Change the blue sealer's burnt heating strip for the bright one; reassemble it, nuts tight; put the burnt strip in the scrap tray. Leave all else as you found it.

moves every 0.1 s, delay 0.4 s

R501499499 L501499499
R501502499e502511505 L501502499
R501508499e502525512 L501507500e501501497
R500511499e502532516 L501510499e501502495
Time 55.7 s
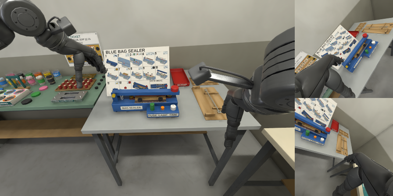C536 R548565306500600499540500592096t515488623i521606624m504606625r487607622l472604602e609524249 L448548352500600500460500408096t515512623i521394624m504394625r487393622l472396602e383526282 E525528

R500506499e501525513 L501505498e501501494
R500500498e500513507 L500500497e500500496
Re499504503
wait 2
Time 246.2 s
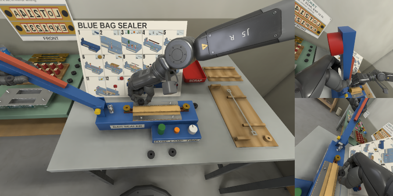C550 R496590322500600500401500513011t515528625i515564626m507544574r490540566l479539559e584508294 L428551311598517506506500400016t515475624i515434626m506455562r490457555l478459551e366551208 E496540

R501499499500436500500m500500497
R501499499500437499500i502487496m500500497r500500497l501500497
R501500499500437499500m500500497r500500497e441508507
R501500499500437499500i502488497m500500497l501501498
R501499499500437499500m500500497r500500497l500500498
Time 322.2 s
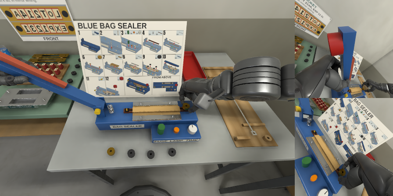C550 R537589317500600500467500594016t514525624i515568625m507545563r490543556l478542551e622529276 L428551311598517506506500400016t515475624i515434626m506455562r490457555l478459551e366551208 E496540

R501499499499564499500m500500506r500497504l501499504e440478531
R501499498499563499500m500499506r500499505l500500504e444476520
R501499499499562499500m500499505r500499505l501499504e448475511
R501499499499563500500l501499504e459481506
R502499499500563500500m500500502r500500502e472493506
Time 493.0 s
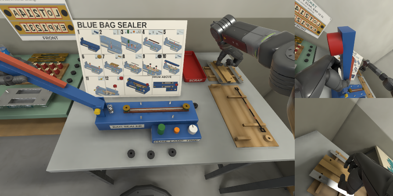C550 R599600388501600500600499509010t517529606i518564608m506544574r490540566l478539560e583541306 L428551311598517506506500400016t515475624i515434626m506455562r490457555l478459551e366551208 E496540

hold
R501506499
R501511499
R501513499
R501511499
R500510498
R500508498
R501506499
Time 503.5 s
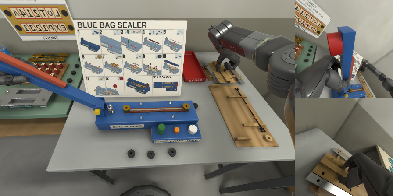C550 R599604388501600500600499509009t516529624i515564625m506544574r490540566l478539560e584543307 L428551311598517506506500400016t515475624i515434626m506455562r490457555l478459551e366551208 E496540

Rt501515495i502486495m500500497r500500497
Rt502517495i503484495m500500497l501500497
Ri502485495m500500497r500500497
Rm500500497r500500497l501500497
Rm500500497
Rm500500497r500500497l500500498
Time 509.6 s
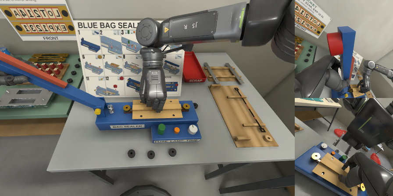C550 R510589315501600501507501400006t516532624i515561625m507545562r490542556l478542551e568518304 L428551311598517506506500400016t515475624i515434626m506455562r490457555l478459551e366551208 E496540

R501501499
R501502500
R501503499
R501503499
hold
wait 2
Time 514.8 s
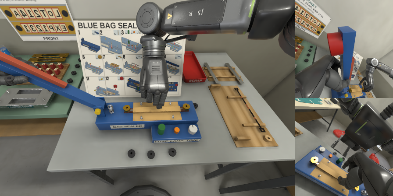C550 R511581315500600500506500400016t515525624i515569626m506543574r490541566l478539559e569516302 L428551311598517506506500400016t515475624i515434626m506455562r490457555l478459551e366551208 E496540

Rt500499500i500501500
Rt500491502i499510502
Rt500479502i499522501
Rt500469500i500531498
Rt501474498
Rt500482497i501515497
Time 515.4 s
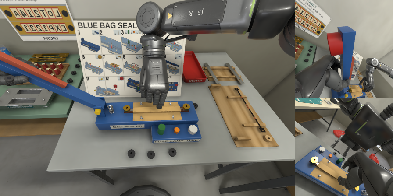C550 R511581315500600500506500400019t515523625i515572626m506544574r490541566l478539559e569516302 L428551311598517506506500400016t515475624i515434626m506455562r490457555l478459551e366551208 E496540

hold
hold
hold
R515500498500492500500t500506501i500495501
R531500498500484500500t500512501i500489501
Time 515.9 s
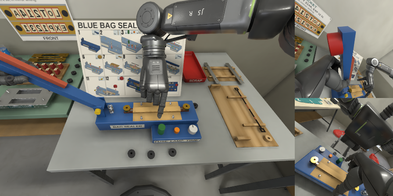C550 R511581315500600500506500400070t515489623i515605624m506544574r490541566l478539559e569516302 L428551311598517506506500400016t515475624i515434626m506455562r490457555l478459551e366551208 E496540

R547500498500480500500t500514500i500489501e525497493
R556500498500479500500t500512496i500487495e531496490
R559501500499479499500t500511490i500487488
R560502503499480499500t501512484i501487483
R559502509500480499500t501509486i501490487
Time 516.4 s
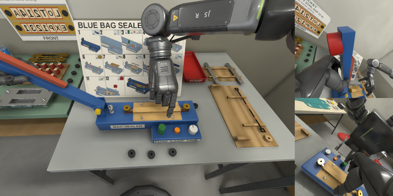C550 R521581315500600500524500403055t515499624i515595625m506544574r490541566l478539559e576515301 L428551311598517506506500400016t515475624i515434626m506455562r490457555l478459551e367551208 E496540

R559501514500480499500t501511491i501490494
R557501520500479499500t501511497i501490499e525505489
R555502525499479499500t501507499i501495500e521505490
R550502532500480499500t500502500i500496500e513506495
R545503538500480498500i500498500
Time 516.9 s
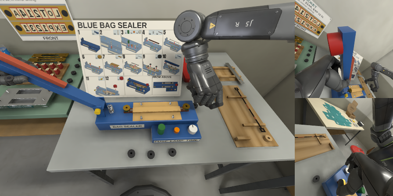C550 R548582318500600500555499416029t516515608i516576608m506544574r490541566l478539559e590516296 L428551311598517506506500400016t515475624i515434626m506455562r490457555l478459551e366551208 E496540

R539502545500479498500
R534502550500479499500t500502500
R527502553501480499500t500502499i500497499m500500499r500500499
R522502555501480499500t500502500i500499500m501500500r500499500
R516501558501479499500t500502499i500498499m500500499
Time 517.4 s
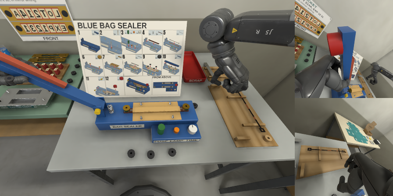C550 R574584335502600498581498442018t517523607i517568608m506544574r490541566l478539559e600520292 L428551311598517506506500400016t515475624i515434626m506455562r490457555l478459551e366551208 E496540

R512501559501479499500t501501500i500501500m500500501
R507501560502479498500
R504504559502479499500r500501500
R502518548502480499500
R501532534502482499500
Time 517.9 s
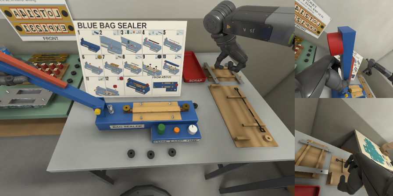C550 R585585366502600498597497478014t517526606i517566607m506544574r490540566l478539559e590526300 L428551311598517506506500400016t515475624i515434626m506455562r490457555l478459551e366551208 E496540

R501537518501488499500
R501531507
R500521501
R500511499
R500505499
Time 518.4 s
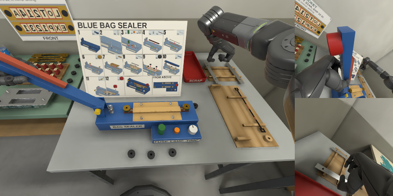C550 R586594387504600500600496508014t518526606i517567607m506544575r490540566l478539559e578536307 L428551311598517506506500400016t515475624i515434626m506455562r490457555l478459551e366551208 E496540

hold
hold
hold
hold
hold
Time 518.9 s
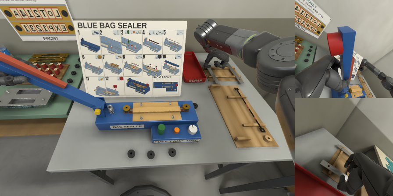C550 R586603388504600500599496510014t518526606i517567607m506544575r490540566l478539559e577541308 L428551311598517506506500400016t515475624i515434626m506455562r490457555l478459551e366551208 E496540

hold
R501505499
R501512499
R500516499501501501500
R500514499
R501508499
R501502499
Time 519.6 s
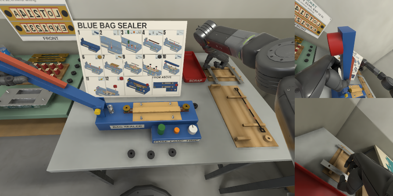C550 R586605388504600500599496510014t518526606i517567607m506544575r490540566l478539559e577543309 L428551311598517506506500400016t515475624i515434626m506455562r490457555l478459551e366551208 E496540

hold
hold
Rt500502500i500498500
Rt500505500i500495500
hold
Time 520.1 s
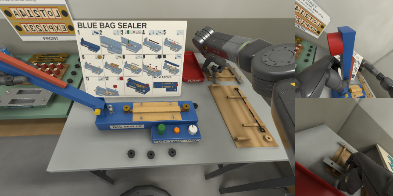C550 R586609388504600501600496509014t518526606i517567607m506544575r490540566l478539559e576545309 L428551311598517506506500400016t515475624i515434626m506455562r490457555l478459551e366551208 E496540

Ri501495500
Rt500502500i501495500
Ri501495500
Rt500502500i500498500
Rt500500499i500499499m500500499r500500499
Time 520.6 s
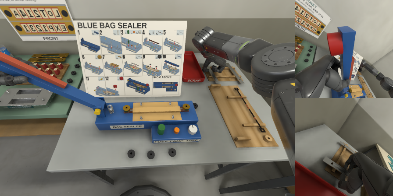C550 R586609388504600501600496509007t518531606i518562608m506544575r490540566l478539559e576545309 L428551311598517506506500400016t515475624i515434626m506455562r490457555l478459551e366551208 E496540

Rt500502498i500498498m500500497r500500497l501500498
Rt500501499
Rt500503499i500496499m500500497r500500497l501500497
Rm500500497r500500497
Rm500500497l500500498
R501498499m500500497r500501497l500501498
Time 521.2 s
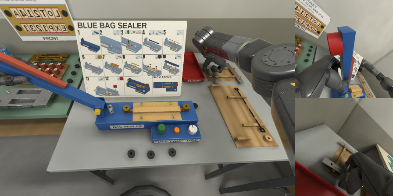C550 R586609388504600501600496509006t518531606i518560608m506544573r490541565l479539559e576545309 L428551311598517506506500400016t515475624i515434626m506455562r490457555l478459551e366551208 E496540

R501491499
R501481498m500500498
R501468498500504500500
R502460497500509500500
R501456492500513500500
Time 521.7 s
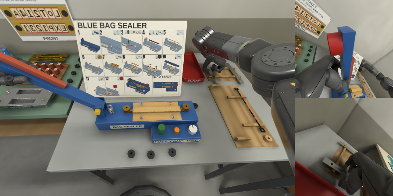C550 R586609388504600501600496509005t518532607i518560609m506544568r490541560l479540555e576545309 L428551311598517506506500400016t515475624i515434626m506455562r490457555l478459551e366551208 E496540

R500460483500515500500
R499472469500517500500
R499488457500517501500
R499498451500516501500
R497499450500517500500
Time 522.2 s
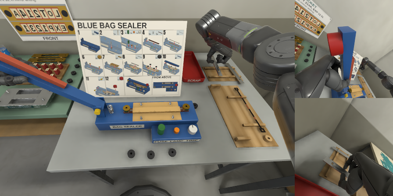C550 R586593387504600501600496498005t518532607i518560609m506544567r490541560l479540554e574539309 L428551311598517506506500400016t515475624i515434626m506455562r490457555l478459551e366551208 E496540

R492500449499517500500
R488500450499517501500e522489486
R485500452499517501500e517489487 Le501497501
R482500452499518501500e513491489
R478502454499518501500e510495492
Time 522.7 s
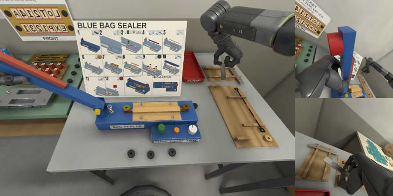C550 R585586366504600501595496469005t518532607i518560609m506544567r490541560l479540554e589529302 L428551311598517506506500400016t515475624i515434626m506455562r490457555l478459551e366551208 E496540

R474500457499517501500i501495497l500500499e505493494
R468500461499517501500e495485496
R463500464499518501500e487485501
R459499470499518501500
R457500475499517501500
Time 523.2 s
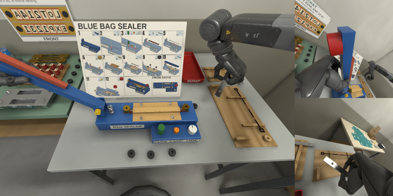C550 R577587342504600499581497441005t518532607i518560609m506544567r490541560l479540554e598524296 L428551311598517506506500400016t515475624i515434626m506455562r490457555l478459551e366551208 E496540

R455501481499517501500
R452501486499518501500
R451500490500518501500e471499512
R450499494500517501500e470499511
R450499497500517501500e467500511
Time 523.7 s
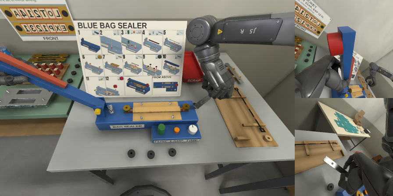C550 R555586324503600498558497418005t518532607i518560608m506544567r490541559l479540553e591518297 L428551311598517506506500400016t515475624i515434626m506455562r490457555l478459551e366551208 E496540

R451500500500517501500
R453502503500517501500
R456500505500517501500e473511510
R465504503500514501500
R478510502500511501500
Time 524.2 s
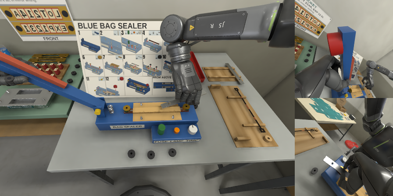C550 R532586321502600497533497406005t518532607i518560608m506544567r490541559l479540553e578518301 L428551311598517506506500400016t515475624i515434626m506455562r490457555l478459551e366551208 E496540

R490511501
R497509500
hold
hold
R502499499
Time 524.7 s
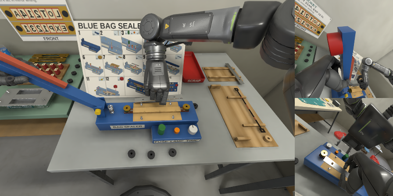C550 R512589322501600496507496400005t518532607i518560608m506544567r490541559l479540553e566523306 L428551311598517506506500400016t515475624i515434626m506455562r490457555l478459551e367551208 E496540

hold
R501499499
hold
hold
R501503499500500503500
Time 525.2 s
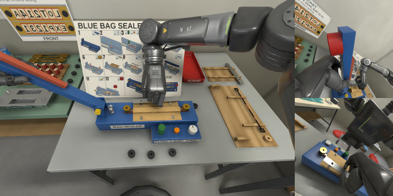C550 R511591323501600496506496400005t518532607i518560608m506544567r490541559l479540553e566524306 L428551311598517506506500400016t515475624i515434626m506455562r490457555l478459551e366551208 E496540

R502506500499499506500
R502506500
hold
hold
hold
hold
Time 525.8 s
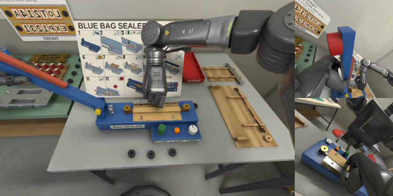C550 R511593323496600495507496400005t518532607i518560608m506544567r490541559l479540553e567526307 L428551311598517506506500400016t515475624i515434626m506455562r490457555l478459551e366551208 E496540

R502499499
hold
hold
hold
R501499499502500502500
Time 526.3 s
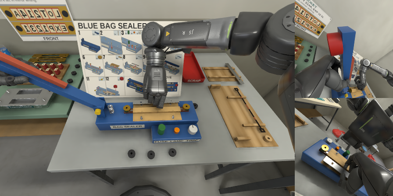C550 R511594323496600495507496400005t518532607i518560608m506544567r490541559l479540553e567526307 L428551311598517506506500400016t515475624i515434626m506455562r490457555l478459551e366551208 E496540

R501500498504500503500
R502501498
R501502498
R501503499
R501503500
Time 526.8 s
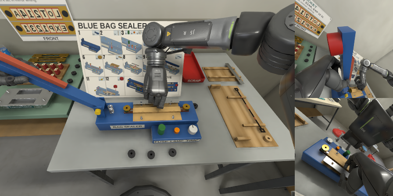C550 R511594323494600498507498400005t518532607i518560608m506544567r490541559l479540553e569526306 L428551311598517506506500400016t515475624i515434626m506455562r490457555l478459551e367551208 E496540

hold
R501500499
hold
hold
hold
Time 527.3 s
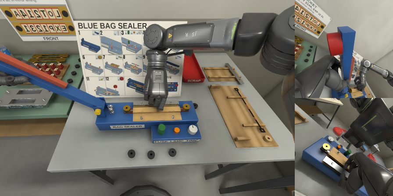C550 R511595323493600499507499400005t518532607i518560608m506544567r490541559l479540553e570526306 L428551311598517506506500400016t515475624i515434626m506455562r490457555l478459551e366551208 E496540

Rt499501499i500498499
Rt500500499i500500501
Rt500499500i500501500
Rt500498500i500502500
Rt500497500i500503500
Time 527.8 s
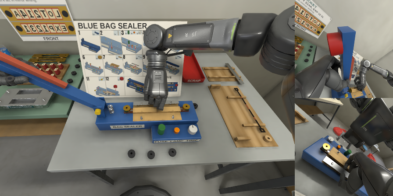C550 R511596323493600498507499400005t518531607i518560608m506544567r490541559l479540553e569526307 L428551311598517506506500400016t515475624i515434626m506455562r490457555l478459551e366551208 E496540

Rt500497500i499504500
Ri499506501
R501498499
R501490499501500498500i499505501
R501481498501500496500i499505501
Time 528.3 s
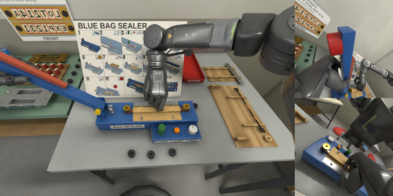C550 R511596323493600498507499400009t518529607i518561607m506544567r490541559l479540553e569526306 L428551311598517506506500400016t515475624i515434626m506455562r490457555l478459551e366551208 E496540

R500473498502500496500m500500502r500500501l500500501
R500473498501500496500i500499500m500500504r500499503l500500502
R500482499m500500505r500498503
R500492499500500499500m500500505r500498503l500500502
Rr500500502
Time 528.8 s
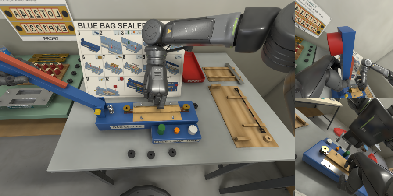C550 R512589323497600500507500400013t518527607i517568608m506544567r490541559l478540554e568523305 L428551311598517506506500400016t515475624i515434626m506455562r490457555l478459551e366551208 E496540

Rm500500502r500500502l500500502
Rr500500502
Rr500500502l500500502
hold
Rr500501501l501499502
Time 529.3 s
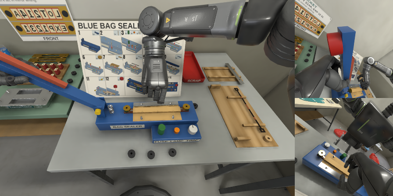C550 R511585323500600500507500400012t518527607i517566608m506543573r490540563l478540556e567520305 L428551311598517506506500400016t515475624i515434626m506455562r490457555l478459551e366551208 E496540

R504500500500499500500t499499499i500501500
R515500500500492500500
R529499500500486500500
R542499501500482500500e521497495
R552499502500482500500e527496493
R556499504499482499500e531497490
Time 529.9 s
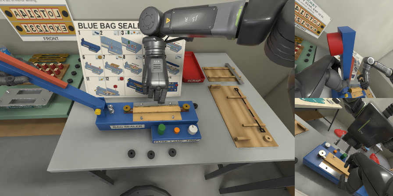C550 R512585323500600500508500400013t517527606i517567608m506543574r490540566l479539559e567521305 L428551311598517506506500400016t515475624i515434626m506455562r490457555l478459551e367551208 E496540

R558499507499481499500e530499490
R557500510499481499500e529502490
R556499513500482499500e527502490
R556500516500482499500e525503490
R555500519500481499500e521503491
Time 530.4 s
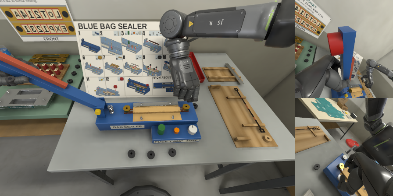C550 R539585325500600499543499410014t517527606i517567608m506543574r490540566l479539560e583519301 L428551311598517506506500400016t515475624i515434626m506455562r490457555l478459551e366551208 E496540

R553499522500481499500e517502492
R553499526500481499500
R550500529500482499500
R549500532501482499500
R546500535501481499500
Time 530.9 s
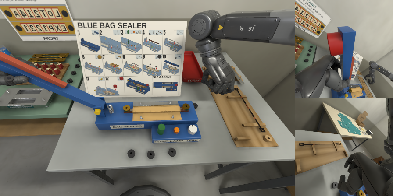C550 R565585334501600499568499426014t517527606i517567608m506543574r490540566l479539560e594520296 L428551311598517506506500400016t515475624i515434626m506455562r490457555l478459551e366551208 E496540

R544500538501481498500
R542500541501481498500
R539499543501481499500
R537499545501481499500
R534499546501482499500
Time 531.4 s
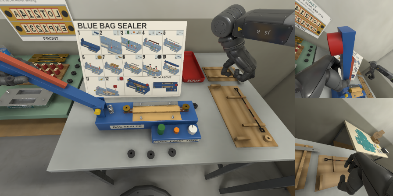C550 R591586352502600498589497455014t517527606i517567608m506543574r490540566l479539560e600524294 L428551311598517506506500400016t515475624i515434626m506455562r490457555l478459551e366551208 E496540

R530499546501482499500
R526500544502483499500
R521511537502484499500
R517527529502484499500
R510536518501488499500
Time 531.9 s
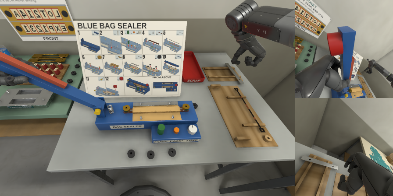C550 R608586373503600498599497483014t517527606i517567608m506543574r490540566l479539560e595529299 L428551311598517506506500400016t515475624i515434626m506455562r490457555l478459551e366551208 E496540

R504533509501494499500
R500524503
R500515500
R500507499
hold
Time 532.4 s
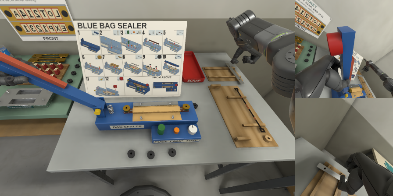C550 R617597388504600499600496508014t517527606i517567608m506543574r490540566l479539560e585542306 L428551311598517506506500400016t515475624i515434626m506455562r490457555l478459551e366551208 E496540

hold
hold
hold
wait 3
R501500498
R501506498
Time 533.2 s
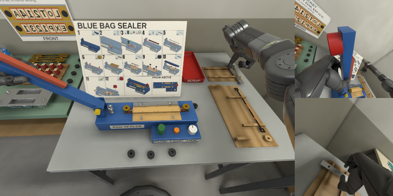C550 R617602388505600500600495508014t517527606i517567608m506543574r490540566l479539560e584546307 L428551311598517506506500400016t515475624i515434626m506455562r490457555l478459551e366551208 E496540

R501513498501500501500
R500516498
R501514498
R500507499
R500502499
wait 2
